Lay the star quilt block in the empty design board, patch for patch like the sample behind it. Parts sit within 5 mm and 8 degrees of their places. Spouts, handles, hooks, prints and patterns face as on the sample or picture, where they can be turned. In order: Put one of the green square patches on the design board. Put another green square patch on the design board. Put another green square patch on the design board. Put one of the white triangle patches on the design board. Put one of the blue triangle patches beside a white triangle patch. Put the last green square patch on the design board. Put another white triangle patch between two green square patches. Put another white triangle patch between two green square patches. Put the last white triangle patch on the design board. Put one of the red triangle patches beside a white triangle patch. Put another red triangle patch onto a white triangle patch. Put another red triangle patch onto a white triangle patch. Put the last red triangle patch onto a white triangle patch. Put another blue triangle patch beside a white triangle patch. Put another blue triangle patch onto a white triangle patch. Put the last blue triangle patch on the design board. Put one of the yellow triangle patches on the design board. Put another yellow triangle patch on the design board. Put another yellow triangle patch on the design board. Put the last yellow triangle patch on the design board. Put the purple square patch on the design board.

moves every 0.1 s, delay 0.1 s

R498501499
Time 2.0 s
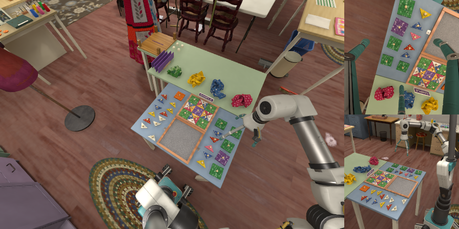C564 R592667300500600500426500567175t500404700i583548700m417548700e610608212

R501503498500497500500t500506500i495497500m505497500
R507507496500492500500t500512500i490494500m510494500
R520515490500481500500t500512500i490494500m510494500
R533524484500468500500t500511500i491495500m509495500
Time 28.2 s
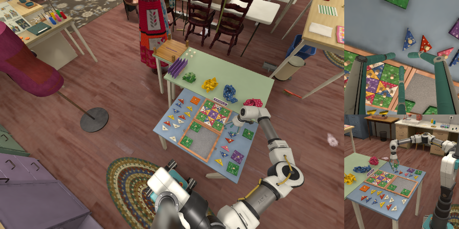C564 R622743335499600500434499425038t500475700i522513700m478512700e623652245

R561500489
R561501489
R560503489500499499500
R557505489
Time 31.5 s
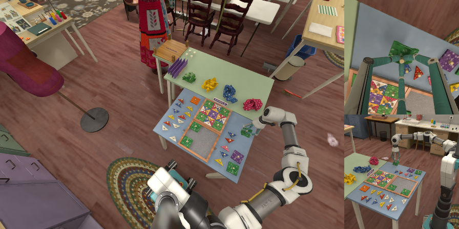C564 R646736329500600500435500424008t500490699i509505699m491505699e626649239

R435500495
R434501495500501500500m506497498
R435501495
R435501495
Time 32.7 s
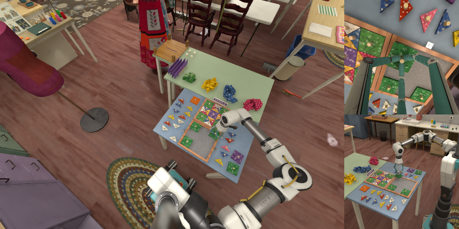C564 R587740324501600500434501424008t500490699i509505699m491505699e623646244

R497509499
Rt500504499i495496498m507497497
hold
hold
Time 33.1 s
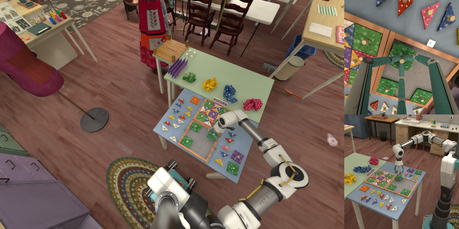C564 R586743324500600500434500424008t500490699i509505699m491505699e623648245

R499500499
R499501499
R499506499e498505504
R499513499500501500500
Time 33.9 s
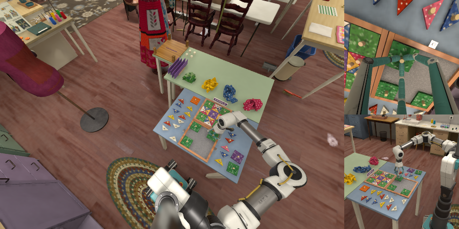C564 R586748324500600500434500425008t500490699i510505699m491505699e623650245

R500508500
Ri493497498m505496498
hold
hold
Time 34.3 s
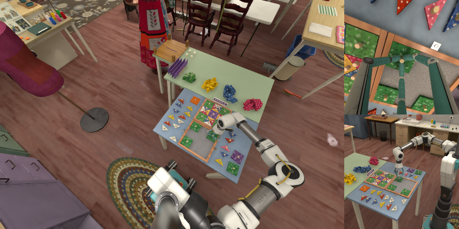C564 R586752324500600500434500425008t500490699i509505699m491505699e623652246

Rt500503499i495498498m505497498
R498501500t500501500i499499500m502499500
R498500500t500499500i501500500m499500500
R498497500t500499500i501501500m499501500
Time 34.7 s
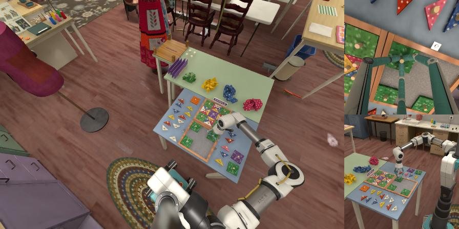C564 R586752324500600500434500425009t500489699i510505699m491505699e623652246

R498491500t500498500i502501500m498501500
R496485499t500497500i502501500m498501500
R487481499t500494500i505503500m495503500
R476481498t500489500i509506500m491505500
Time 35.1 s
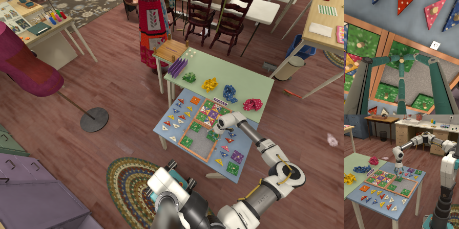C564 R586749324500600500434500425014t500487699i512506700m488507699e623650245

R459486498t500490500i509506500m491505500
R445492497500499500500
R436497497
R432499497
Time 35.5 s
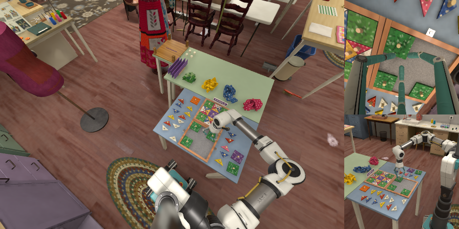C564 R575744323500600500434500425036t500475699i521512700m479512699e620647249

R431500496
R431501496e471502533
R431501496
R431501496
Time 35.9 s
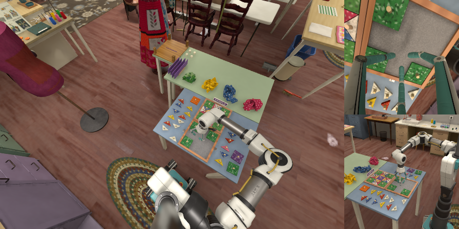C564 R552743322500600500434500425038t500475699i522513700m478512699e611646260

R431501496
R432501496500499500500
R433503496
R435506496
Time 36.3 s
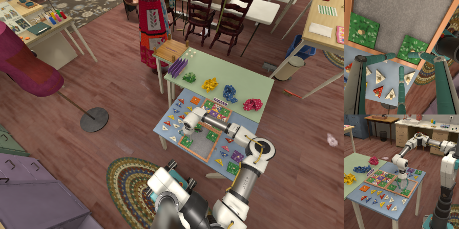C564 R531743320501600500434500424038t500475699i522513700m478512699e598646272

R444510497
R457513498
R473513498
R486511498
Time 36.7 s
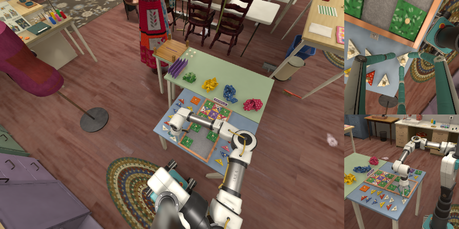C564 R510746319501600500435500424038t500475699i522513700m478512699e584649281

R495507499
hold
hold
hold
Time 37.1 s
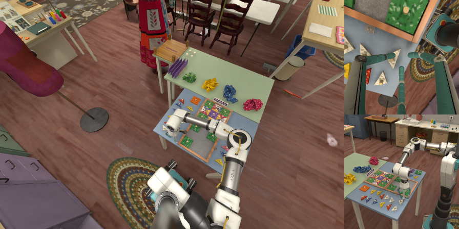C564 R506749319501600500435500424038t500475699i522513700m478512699e582650282

hold
R498500504
R498500510
R498501517
R498501520
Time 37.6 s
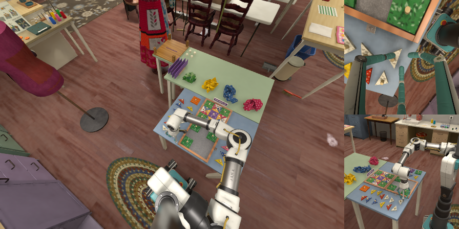C564 R506749320500600500435500424038t500475699i522513700m478512699e581651282

R498501516
R498500509
hold
hold
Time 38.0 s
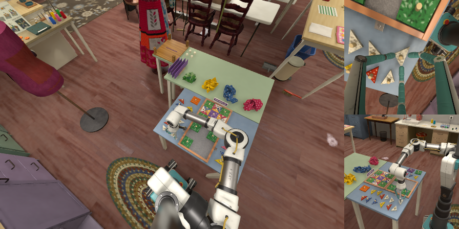C564 R506749326500600500435500424038t500475699i522513700m478512699e579652283

hold
R499507500t500505500i495497500m505497500
R499513500t500511500i490494500m509495500
R499515500t500511500i489494500m510494500
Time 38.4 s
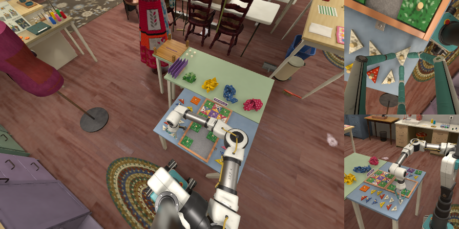C564 R506750326500600500435500424031t500478699i519511700m481511699e579652283

R499512500t500501499i497499499m502499499
R500508499t500505498i493496497m507496497
R500505499t500504500i497498500m503498500
Rt500502501i498499501m501499501
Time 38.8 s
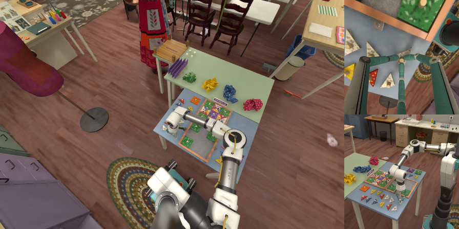C564 R506754326500600500435500424011t500487698i510506698m490506698e578654283

Rt500498501i501500501m499501501
Rt500502499i495497498m504498498
Ri496497498
Rt500505499i494497498m506497499
R498499499m505497499
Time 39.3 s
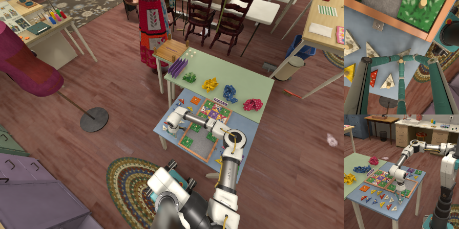C564 R506754326500600500435500424009t500487699i508505699m490505698e578655283

R498493499
R499485499i495497498
R502476497
R507470494
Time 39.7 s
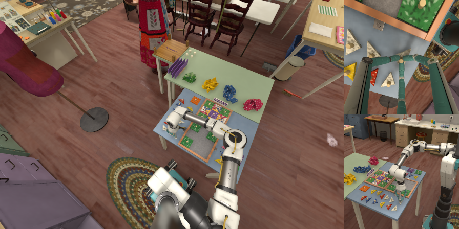C564 R506752326500600500435500424009t500488699i508505699m491505699e579653283

R516472487
R525479479
R535488471500501500500
R542495467
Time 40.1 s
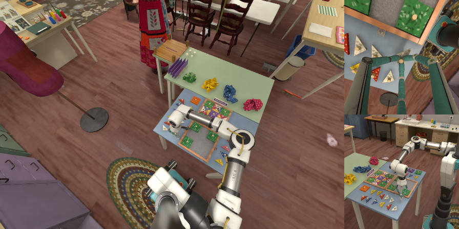C564 R511742323500600500435501424009t500488699i508505699m491505699e585647280

R546499465
R547500464499501500500e548496464
R546501464e547497461
R545501464499501500500e544497459
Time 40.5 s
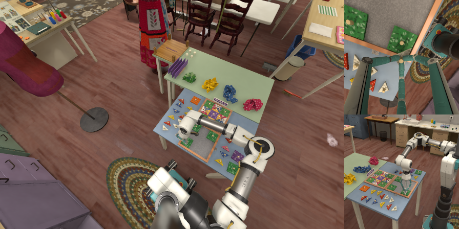C564 R524741313500600501434501425009t500488699i508505699m491505699e601644270

R542505466
R538508470
R529515477499501499500
R519518485
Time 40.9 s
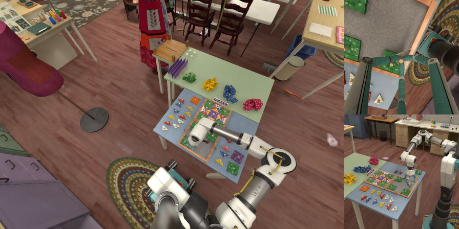C564 R541742300500600501434500425009t500488699i508505699m491505699e614642257

R508518492
R502514497
R499509499
hold
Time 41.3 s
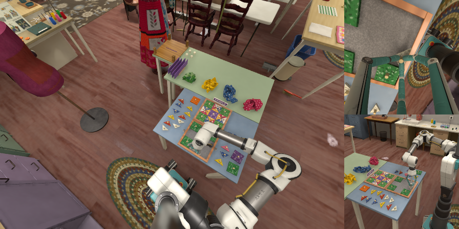C564 R547747296500600500433500426009t500488699i508505699m491505699e617645253

hold
hold
R497505500
R497509500
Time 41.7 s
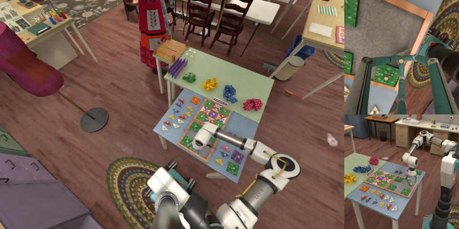C564 R547748296500600500433500426009t500488699i508505699m491505699e617646253

R496511500
R496509499
R497506499
R498503499501501500500i496497499m506497498
